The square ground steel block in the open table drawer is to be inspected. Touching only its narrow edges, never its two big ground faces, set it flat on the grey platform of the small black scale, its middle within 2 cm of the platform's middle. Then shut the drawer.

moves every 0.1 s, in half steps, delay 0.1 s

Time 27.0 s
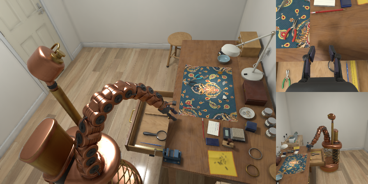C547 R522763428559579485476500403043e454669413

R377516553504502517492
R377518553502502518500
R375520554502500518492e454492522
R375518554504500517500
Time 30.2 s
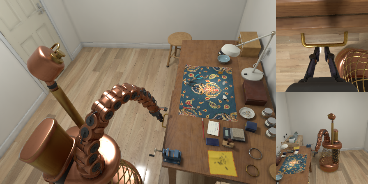C547 R504800446536593490475499403015e457691429

R544498487
R523498492
hold
hold
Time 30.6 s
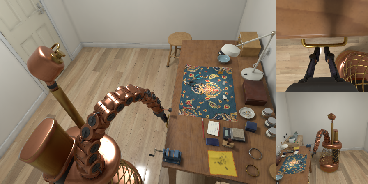C547 R510800444537593490475499403015e463692426

R509498496
R514498497
R517498496
R517498496
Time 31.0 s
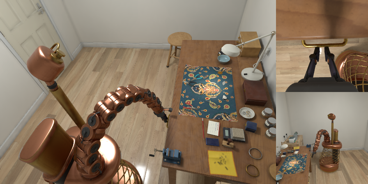C547 R511800444537592490475500403015e463693426

R517498496
R517498496
R517498494
R517498496
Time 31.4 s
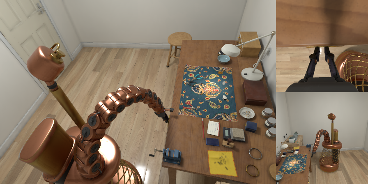C547 R513800443537592490475500403015e464693425

R517498496
R517498496
R517498496
R517498496
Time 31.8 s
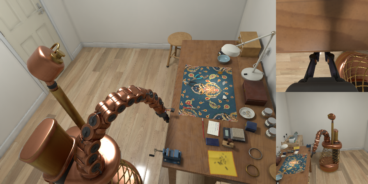C547 R515800443537593490475500403015e466693425

R500500500500500500500
R500498500500500498500
hold
R502500500500502498500
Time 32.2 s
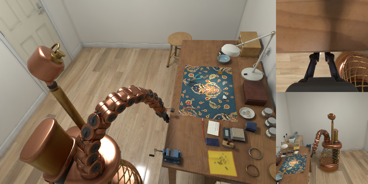C547 R514800443537592490475499403015e466693425

hold
hold
R494494501500500498504
R483490504500500498516
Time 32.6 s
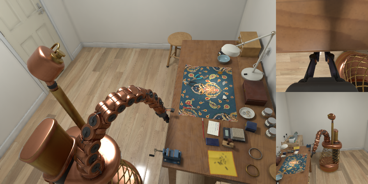C547 R514800443537592490475500403015e465693425

R469486508
R457480511500502500528
R453470512
R455464511500500502528
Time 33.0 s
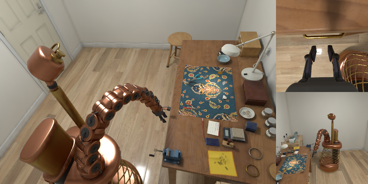C547 R507796445538592490474500403040e460690427

R464460511
R469454510500500500526
R473452507
R472454505499500502520
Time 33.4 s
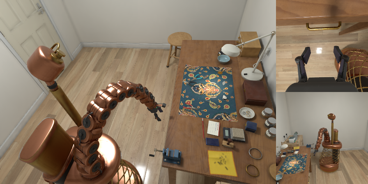C547 R500787447539592490475501403076e453682427

R477460506
R481466507500500500512
R484476504
R490484500
